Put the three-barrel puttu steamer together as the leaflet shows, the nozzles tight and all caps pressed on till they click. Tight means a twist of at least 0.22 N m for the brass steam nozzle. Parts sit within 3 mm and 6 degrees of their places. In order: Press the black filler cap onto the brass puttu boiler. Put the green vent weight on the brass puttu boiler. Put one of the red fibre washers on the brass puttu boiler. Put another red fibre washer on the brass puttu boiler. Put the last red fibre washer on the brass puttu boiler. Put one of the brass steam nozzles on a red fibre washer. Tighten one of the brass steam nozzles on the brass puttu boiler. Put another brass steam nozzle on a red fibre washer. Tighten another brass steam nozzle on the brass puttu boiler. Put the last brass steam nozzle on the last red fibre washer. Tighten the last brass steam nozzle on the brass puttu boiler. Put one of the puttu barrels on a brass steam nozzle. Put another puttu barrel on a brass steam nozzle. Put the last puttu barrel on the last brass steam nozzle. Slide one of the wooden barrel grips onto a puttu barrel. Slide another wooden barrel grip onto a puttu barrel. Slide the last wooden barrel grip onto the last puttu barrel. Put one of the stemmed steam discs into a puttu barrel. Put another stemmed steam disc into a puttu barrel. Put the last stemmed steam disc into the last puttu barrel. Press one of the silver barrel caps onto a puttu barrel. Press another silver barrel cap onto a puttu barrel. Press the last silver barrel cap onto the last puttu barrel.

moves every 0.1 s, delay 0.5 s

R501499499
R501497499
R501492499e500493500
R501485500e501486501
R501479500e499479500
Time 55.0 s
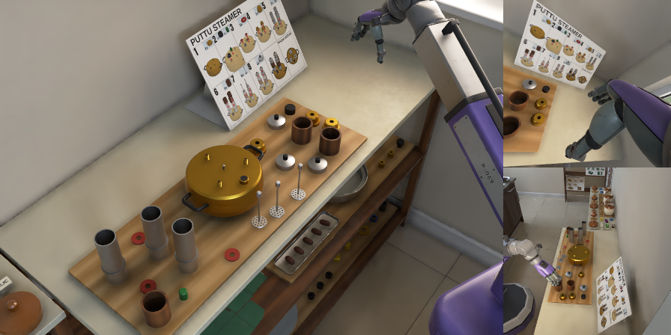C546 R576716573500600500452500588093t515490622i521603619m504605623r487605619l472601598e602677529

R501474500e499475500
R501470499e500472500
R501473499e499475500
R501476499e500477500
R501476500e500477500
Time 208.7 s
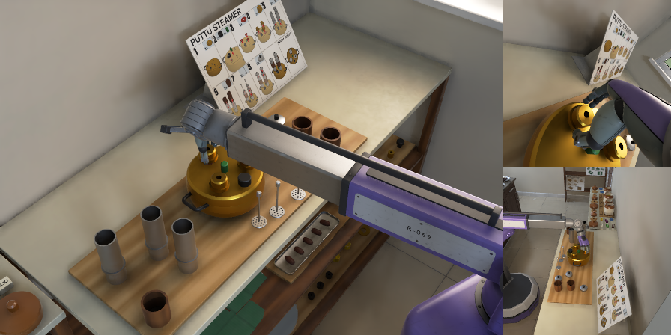C546 R470757516501600499502501600053t515514622i524582623m506581623r491532578l482532570e492706475

R501498501499443502500
R501498501499443502500
R501498501499443501500
R501498500499442501500
R501498500498446501500t500502500i500497500m500497500
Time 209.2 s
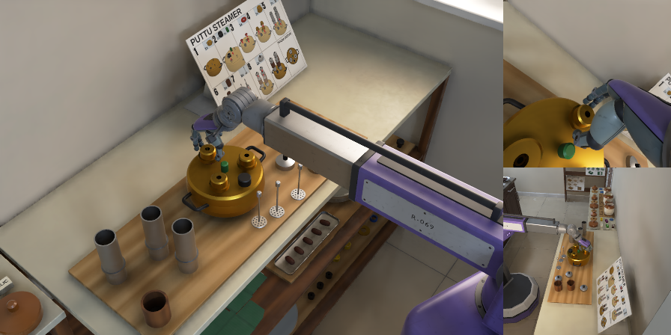C546 R471757516502600501419501559053t515514622i524582623m506581623r491532578l482532570e512706484

R502498501498456501500t500505500i500495500m500495500
R502498501498470500500t500508500i500495500m500495500
R501499500499484500500t500508500i500495500m500495500
Ri500495500m500495500
Rt500498500i500495500m500496500
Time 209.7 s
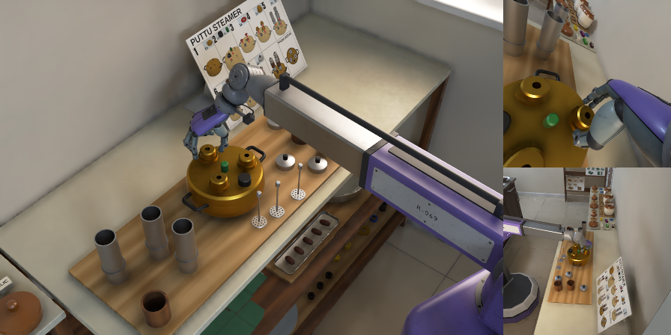C546 R470757516501600502406501467053t515514622i524582623m506581623r491532578l482532570e513706507

R501499499499504500500t500501499i499498500m500498499r500500499
R502499500500514500500t501514496i499493499m500492497r500499496l501500497
R502499500500527500500t503527491i498487497m500486495l502499496
R502499499500542500500t503527491i498486497m499485495r500499496
R502498499500552500500t504529490i498482496m499482494r500499496l502500496
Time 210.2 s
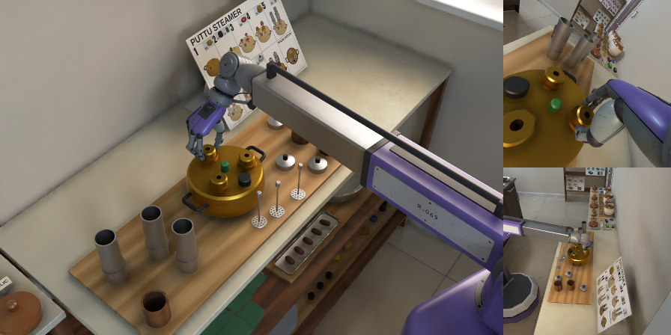C546 R470757516500600500423500436038t515521622i524573623m506574623r491532578l482532570e506706518

R502498499501556500500r500499496l501499496
R502498500501557500500t504526491i499484497m500484495r500499496l501499496
R502499500501557501500t503522493i499487498m500486497r500499496l501499496
R502499499501558501500t503518495i498489498m500489497r500499496l501500496
R502499499501557500500t502513497i498491499m500491498r500499496
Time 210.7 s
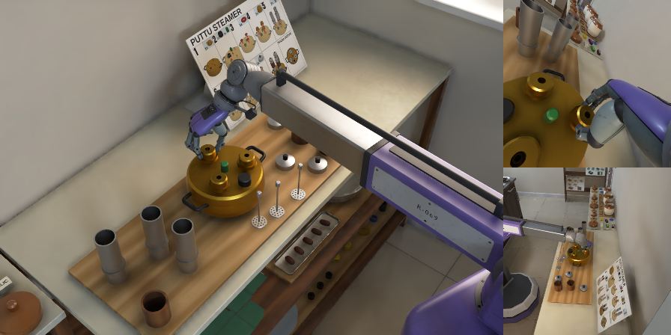C546 R470757516501600500404500473034t515523621i523572623m506572622r492531575l483531566e512706511

R501499499501557499500t501508498i498493499m500493498r500499496l500500498
R502498499501557499500t501504499i499495499m500495499r500500496l500501498
R502498499502557499500t500503499i499496499l500501499
R502499499501557499500i499494499l500501501
R501498500501557499500t500509498i499492499m500493498r500501498
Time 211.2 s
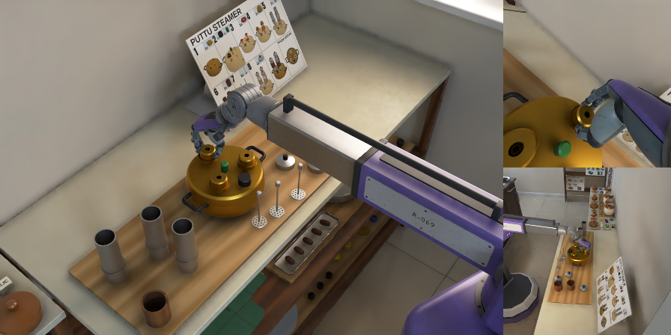C546 R470757516500600499429501571034t515523621i524572623m506572623r492529568l484530559e512706484

R501498500501557499500t500515496i499489498m500490497
R501498499501554499500t501520495i498488498m500488497
R502498499500544499500m500489497r500500498l501500500
R502497499500530499500t501512497i499493499m500493498r500500499
R501497499499516499500t500502500i500499500m500499500r500500499l500500501
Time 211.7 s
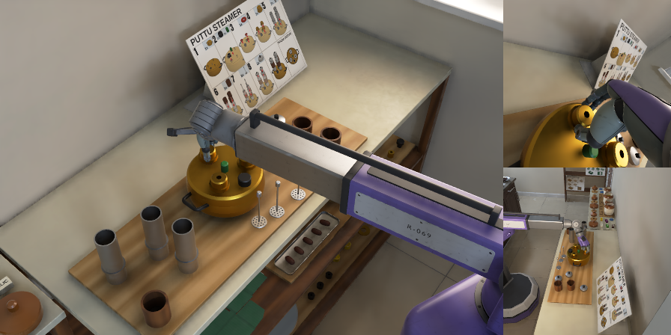C546 R470757517499600499517501599035t516522621i524572623m506572623r492529565l483531557e491706475

R501497499t500499500i500501500m500501500r500500501l500500501
Ri500501500m500501500
Rt500499500i500501500
Ri500501500m500501500r500500499
Rt500496500i500504500m500504500
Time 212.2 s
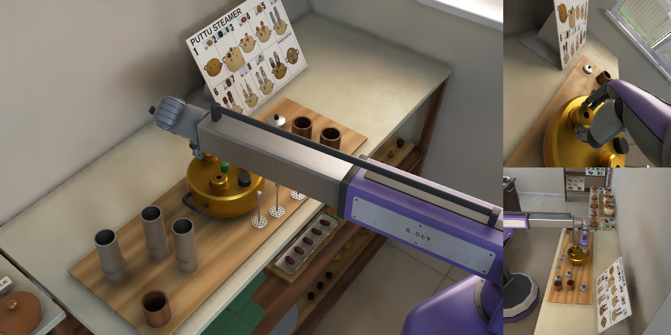C546 R470757517499600501572500570034t515521621i524571623m506571623r492529565l483531557e476706480

Rt500493500i500508500m500509499r499500503l500500502
Rt500495500r499499506l500499506
Ri499504500r499502509l500499508
R502499500500494500500m500501500l500501508
R502499500500484500500r500502505
R502498499500470500500r500501503l500502504
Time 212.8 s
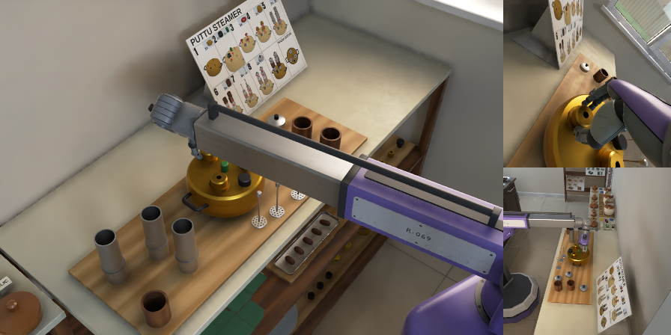C546 R470757516500600500573500568046t515517622i524577623m506577623r492529566l483531558e474706481

R501498499500456500500
R502498499501447501500r500500501l500501502
R502499500501443501500l500500502
R502499500500444501500
R502498500500443501500
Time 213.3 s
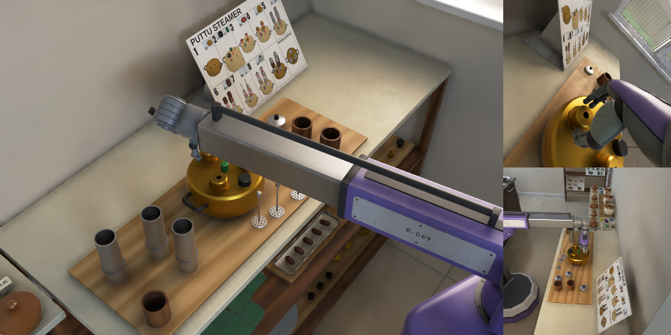C546 R470757516500600499558500582052t515514622i524581623m506582623r492531577l482532568e479706478

R502498500500443502500
R502498500500443502500
R502498500500443502500
R502498501500444502500
R501498501500443501500
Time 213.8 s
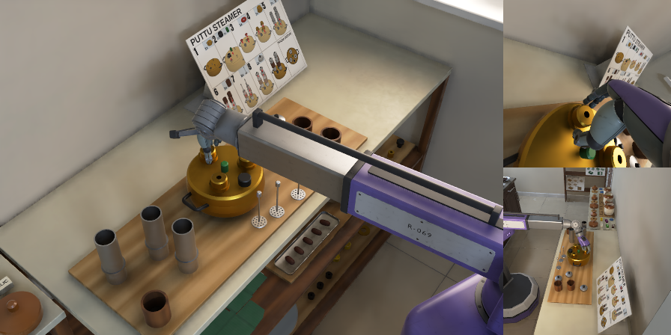C546 R470757516501600499479501598052t515514622i523581623m506582623r492531578l482532570e498706475

R501498501499442501500
R501497500498443501500
R502497501498443501500
R501498500499448501500t500502500i500497500m500497500
R501498501499459501500t500506500i500494500m500493500
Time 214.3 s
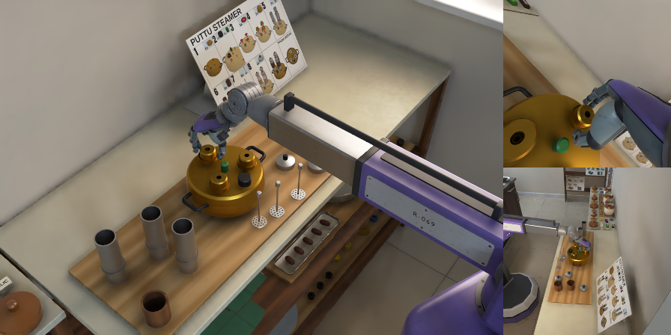C546 R471757516501600501408501538052t515514622i523581623m506582623r492531578l482532570e515706489

R501499500498473500500t500509500i500491500m500495500
R502499500i500496500m500495500
R502500500499496500500t500499500i500496500m500496500
Rt500499500i500496500m500498500
R501500499500506500500t501512497i499490499m500493498r500499496l501500498
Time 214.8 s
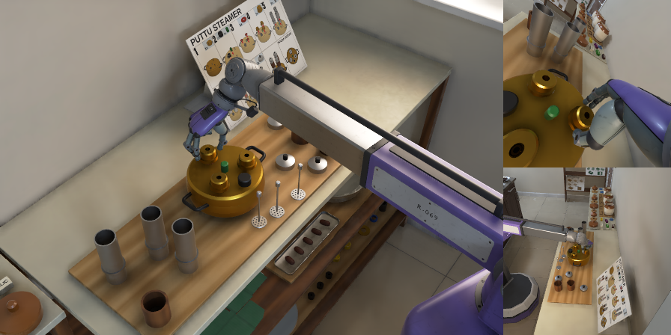C546 R470757516500600502416501445047t515516622i523579623m506579623r492531578l482532570e509706515

R501499500500516500500t503525492i498485497m499487496l501499496
R502499500500530500500t503527490i498484496m499486495r500499496l502499496
R502499500500544500500t503525492i498483496m499486496r500499496l502499496
R502499499500552500500t501517496i499486498m500489498r500499496l502500496
R502499500501556500500r500499496l501499496
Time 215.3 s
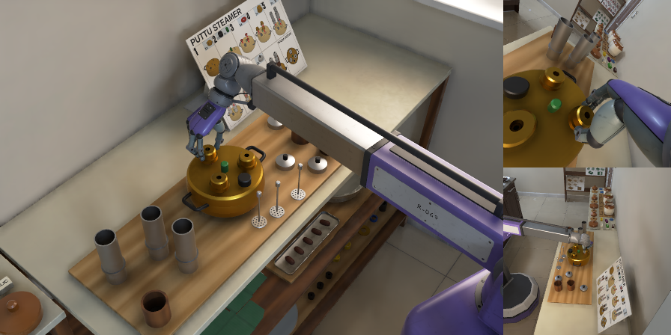C546 R470757516500600500423500436038t515520622i524572623m506574623r492531578l482532570e506706518

R502499500501557500500i499487498r500499496l501499496
R502499499501557500500t502512497i498489498m500492498r500499496l500500497
R503499499501557500500t501509498i498492498m500494498r500499496l500500498
R502499499501557500500t501505499i499493499m500495499r500499496l500501498
R502499499501557500500t501503499i499493499m500496499
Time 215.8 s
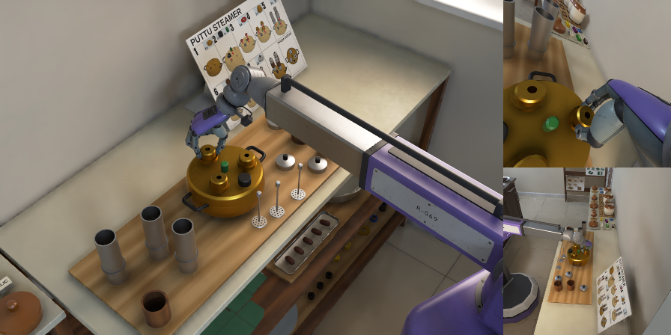C546 R470757516501600499400501495034t515522621i524571623m506572623r492530572l484531563e514706506

R502499499501557499500t500502500i499494499r500501498l500501501
R502499499501558499500t500502500m500496499r500501500l500500503
R502498499501557499500l500500504
R502498499501557499500t500507499i498491499m500494499
R502499499501558498500t501510498i498490499m500493498r499500497l501500500
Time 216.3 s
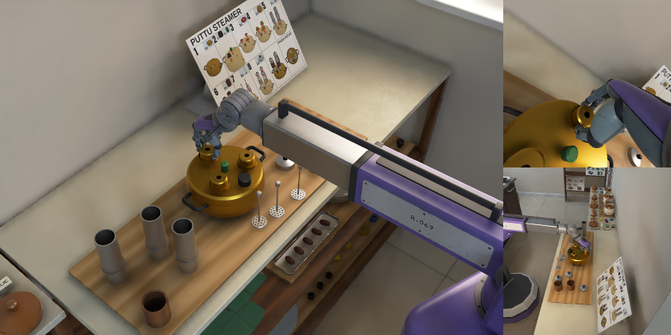C546 R470757516500600499439501579035t515522622i524572623m506573623r492528567l483530558e511706483

R501498499500552498500l501500498
R501498499500541498500t500508498i499492498m500496498r500500496
R501498499500527499500t500504499i499496499m500498499r500500499
R501497499500513499500t500501500i500501500m500500501r500500502l500500502
Rt501500500m500501500
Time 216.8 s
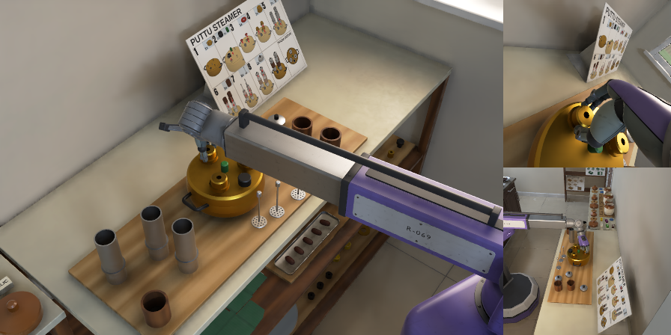C546 R470757517498600500540500592035t515521622i524571623m506571623r492529568l483531560e485706476

Rt501499500i500501500
Ri500501500m500501500
Rt500499500m500501500
Rt500495500i499505500m500505500l500500501
Rt500492500i499509500m500508500r500500503l500500502
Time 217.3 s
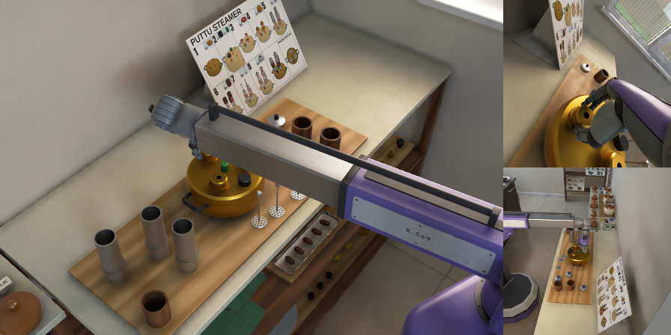C546 R470757517500600501573500568037t515520622i524572623m506572623r492529567l483530559e475706481

Rt500494500l501500505
Rt500498500r500501503l500501508
R502499499500499500500i500501500r500501503
R502499499500490500500r499501503
R501499499500479500500r499501503
R501498500500464501500r499501503l500501502
R502498500500452501500r500501503l501501502
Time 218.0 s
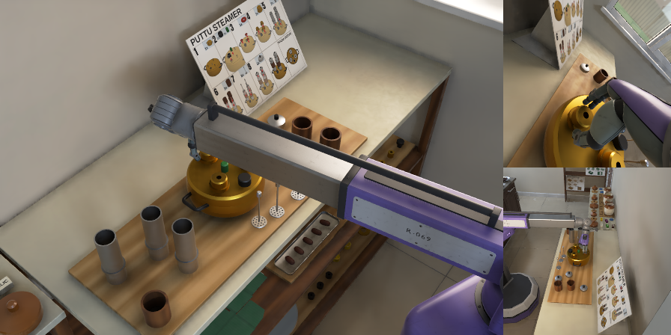C546 R470757516500600501573499568053t516513622i524581623m506580623r492529571l482530562e474706481

R503498500500445500500
R502499499500443500500
R502499500500443501500l500501501
R502498499500443502500
R502498500500443502500
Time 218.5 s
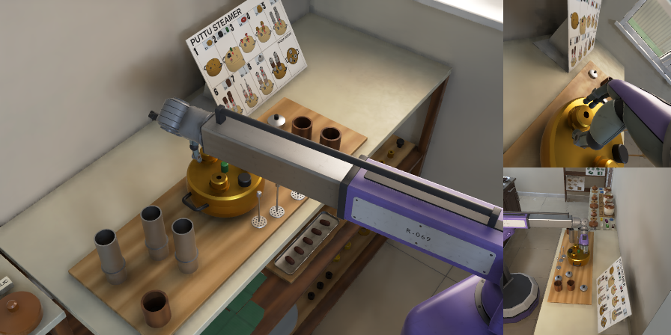C546 R470757517500600500546500589053t515513622i524582623m506581623r491531577l481531569e485706476

R502498501500444502500
R502498501500444502500
R502497501500443502500
R501497501499443501500
R501498501499443501500
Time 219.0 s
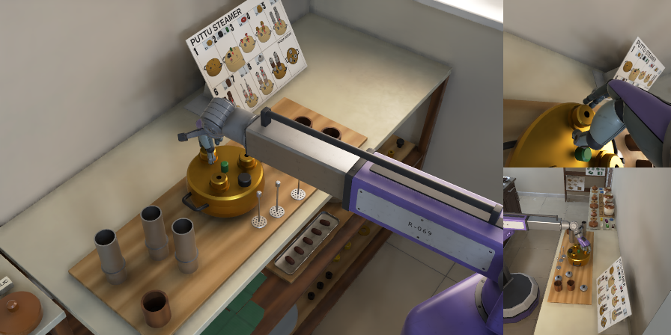C546 R470757516501600499462501592053t515513622i524582623m506581623r492531578l482532570e504706477

R501498500499443501500
R502498500499444501500t500501500i500503500m500498500
R501498501498453501500t500505500i500499500m500494500
R501498501498464501500t500508500i500495500
R501499500498479500500t499509500i500492500m500494500
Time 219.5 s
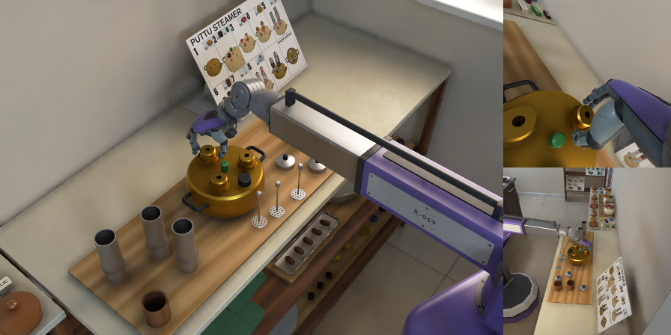C546 R470757516502600501401501512053t515513622i524582623m506581623r492531579l482533570e515706500

R502500500i500493500m500495500
Rt500495500i500494500
R501499500500501500500t500498499i500493499m500497499r500500499
R501499499500509500500t501511496i499488498m500491497r500499496l501499498
R502499500500521500500t502525493i498484497m499486495l501499496
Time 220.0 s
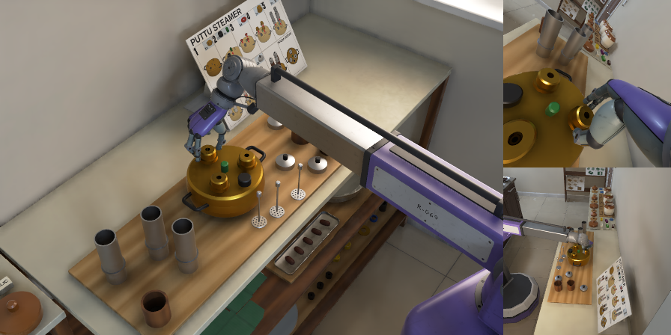C546 R470757516500600501418500442046t516517622i524581623m506577623r492531579l482533570e508706516

R502499500500536500500t503528491i498483496m499484494r500499496l502499496
R502498500500548500500t503528491i498482496m499482494r500499496l502500496
R502498500501555500500t503526492m500483495r500499496l502500496
R502498500501558500500t502523493i498484497m500485496r500499496l501499496
R503499500501558501500t502519495i498487498m500488497r500499496l501499496
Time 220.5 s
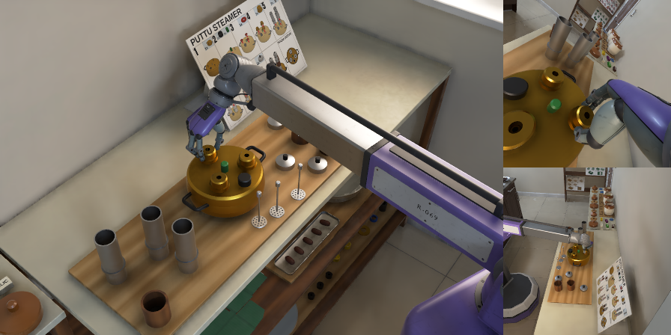C546 R470758516500600500421500439037t515520621i524571623m507572623r492531578l482532570e507706517

R503499500501557501500t502512497i498489498m499490497r500499496l500499496
R503499499501557500500t501508499i499491499m500492498r500499496
R503499499501557500500t501504499i499492499m500493498r500499496l500500498
R503499499501557499500t500502500i499493499m500494499r500500496l500501499
R502499499501557499500t500501500i498494499m500495499r500501498l500501501
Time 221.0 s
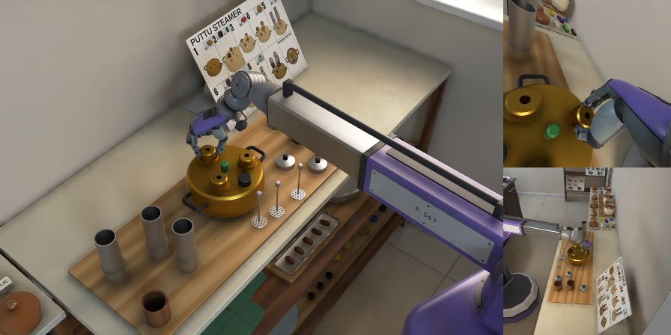C546 R470758516501600499402501522034t515522621i524570623m506571623r492529571l484531562e515706494

R502499499501557499500t499500500r500501500l500501503
R502499499501557499500t499500500i499495499m500496499r499501502l500500505
R502498499501558499500t499500500r499501503l500500505
R501498498501556499500t499502499r500501503l500500505
R501498498500548499500t501506499i499494499m499495499
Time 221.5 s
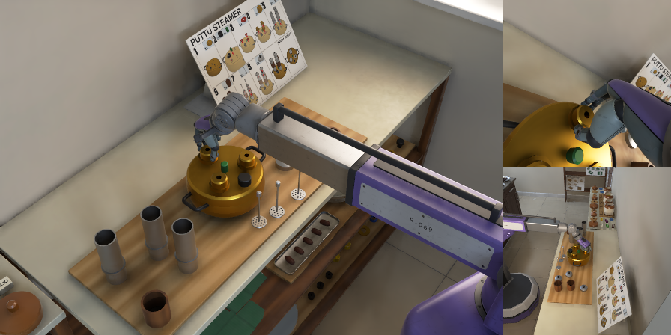C546 R470758517499600499462501593036t516521622i525572624m507572623r492528566l483531558e503706477

R501498499500536499500r500500498l501500500
R501498499500521499500t500502500i500498500m500498500r500500499l500500499
R501497499t500499500i500501500m501501500
R501497499499502499500t500499500i500501500m501501500
Rt500498500i500501500m500501500
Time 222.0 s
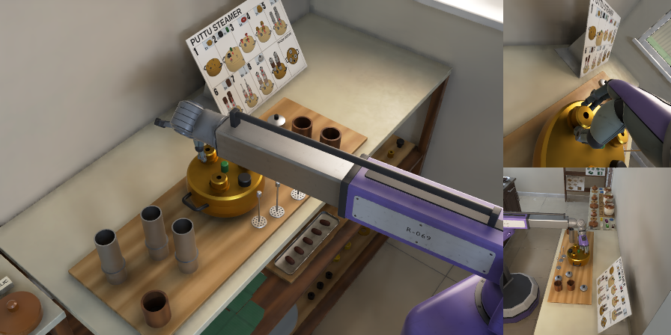C546 R471758517499600500546500589037t515519622i524571623m507571623r492530571l482531563e483706476

Rt500498500i500501500m500501500
Rt500496500i500503500m500503500
Rt500494500i499508499m500508499r499500502l500500502
Rt500494500i499509500m500509499r499500504
Rt500497500i499506500m499506499r500500505l500502504
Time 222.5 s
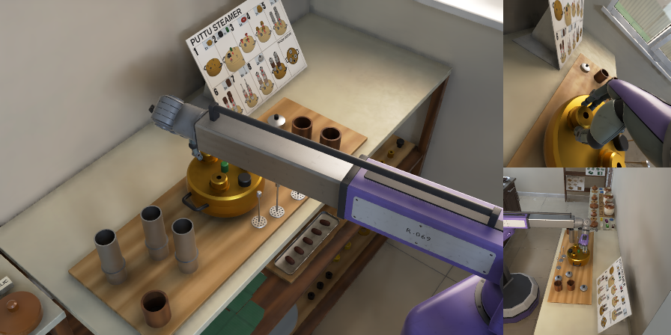C546 R471757516500600501573500568038t515519622i525572623m507572624r492530570l482531563e475706481

R501499499500499500500t501500500r500501503l500502504
R501499499500490500500r500501503l500501505
R501499500500478500500t500501500
R502498500500462501500l500500502
R502498500500451501500r500500501l501500502
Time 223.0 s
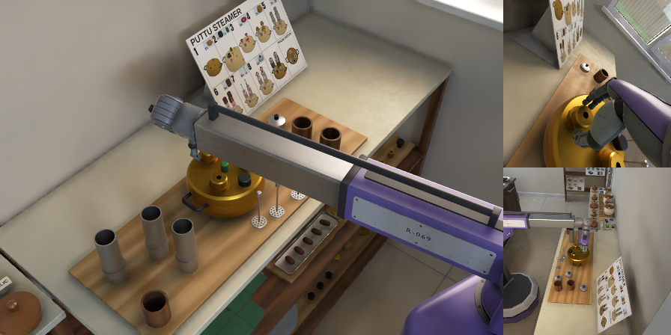C546 R470757516500600500573500568052t515513622i524580623m507580623r491530572l482531564e474706481

R502498499501445501500
R502499499501444501500
R502499500500444501500
R502498500500443501500
R502497500500443501500
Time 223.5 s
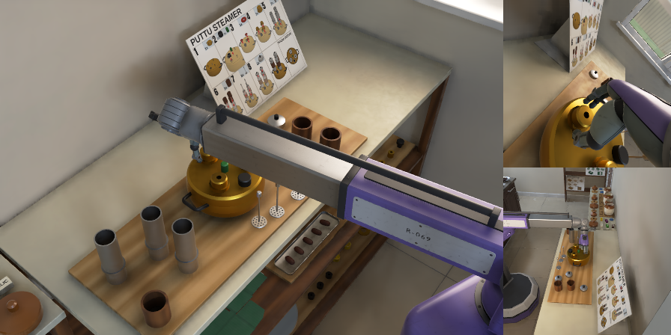C546 R470757517500600499551500586054t515513622i524582623m506582623r491531577l482532569e481706477

R502497500500443502500
R502498501500444502500
R502498501500444502500
R502498501499444502500
R501498501499443501500
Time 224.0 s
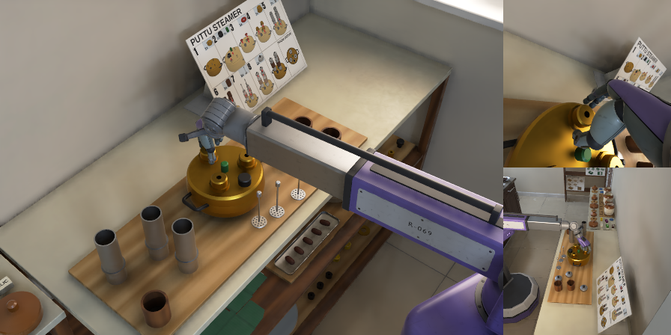C546 R470758516502600499451501587054t515513622i524582623m506582623r491531579l482532571e508706480

R501498501499443501500
R501498501499444501500t500501500i500499500m500499500
R501497501498453501500t500505500i500496500m500495500
R501498500498465500500t500508500i500493500m500492500
R502499500499480500500t500509500i500491500m500496500
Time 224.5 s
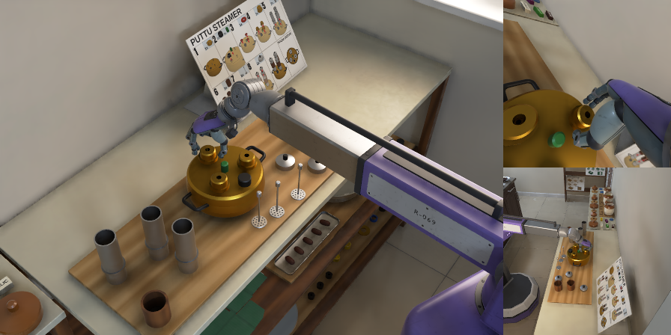C546 R471758516501600501402501520054t515513622i524582623m506582623r491531579l482532571e516706496

R502500500i500496500m500496500
Rt500495500m501500500
R501499499499502500500t501503498i500495499m500496499r500500498l500500499
R501499499499511500500t502516495i499489498m500490497r500499496l501500497
R501499500500522500500t503532489i498480496m499482495l502499496
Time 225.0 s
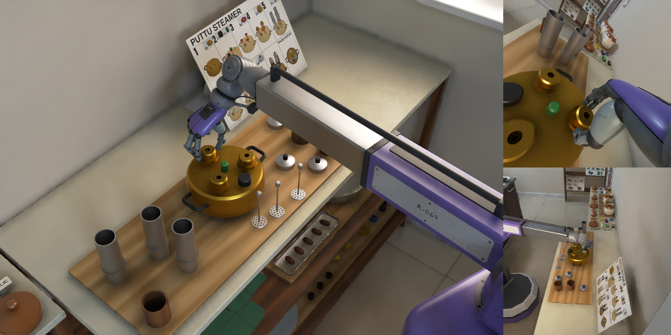C546 R470757516500600501421500439042t515519622i524577623m506576623r491531579l482532571e507706517

R502499500500537500500t503529490r500499496l502499496
R502499500500549500500t503529490i498481496m499484495r500499496l502499496
R502499500500556500500t503528490i498483496m500485495r500499496l501499496
R502499500501557500500t502524492i498485497m500487496r500499496l501499496
R502499499501557500500t502518495i498488498m500490497r500499496l501500496
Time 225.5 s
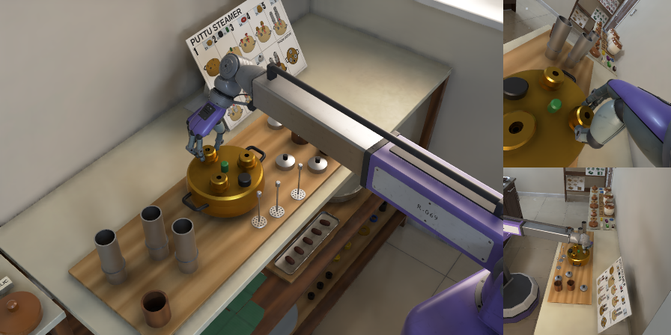C546 R470758516500600500418500443035t515522621i524571623m506572622r492531576l482532568e509707515

R502499499501557500500t501513497i498491498m500492498r500499496
R502499499501557500500t501508498i498492499m500494499r500499496l500500498
R502499499502557500500t501505499i499494499m500495499r500499496l500500498
R502499499502557499500t501504499i499494499m500496499r500500496l500501499
R502499499501557499500t501505499i499493499m500495499l500501499
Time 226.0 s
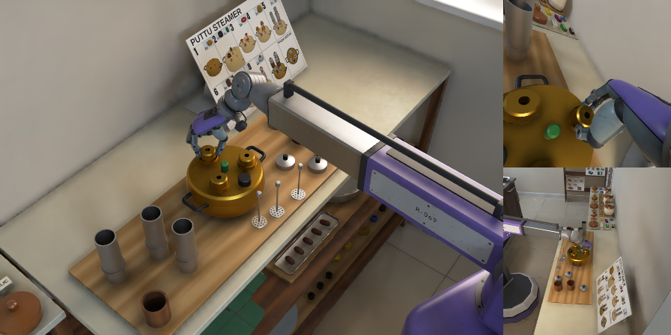C546 R470758516501600499403501524033t515522621i524571623m506571622r492529571l484530562e515706494

R502499500501557499500t501508498i498491498m500493498r500500497
R502499500501558499500t501514497i498489498m500490497r500500497
R502498499500557499500t500516496i498488498
R502498499500555499500t501519495i498487498m500490497r500501498
R502498499500546498500
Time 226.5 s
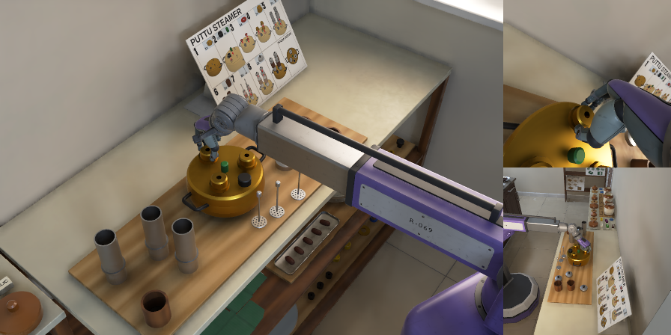C546 R470758516499600499464501593035t516522621i524572623m506573623r492528567l484531558e502706476

R502498499500535498500t500514496i499491498m500493498
R501498499500520499500t500505499i500497499m500498499r500499500
R501497499t500499500i500501500m500501500
Rm500501500
Ri499501500m500501500
